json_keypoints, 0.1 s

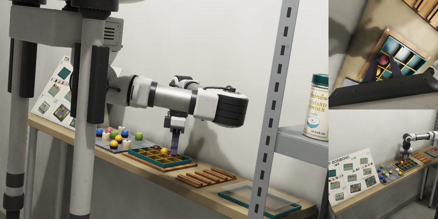R 634 43 38, 0 0 -100, -71 -70 0, 34. Camera -502 -987 440, 71 69 -17, 71 -70 12
{"arm": {"points": [634.6, 42.7, 158.2, 653.4, 61.5, 38.1, 615.3, 23.7, 38.2]}}

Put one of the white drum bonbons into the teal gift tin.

{"arm": {"points": [630.3, 52.1, 181.2, 649.3, 70.9, 61.1, 611.2, 33.1, 61.2]}}
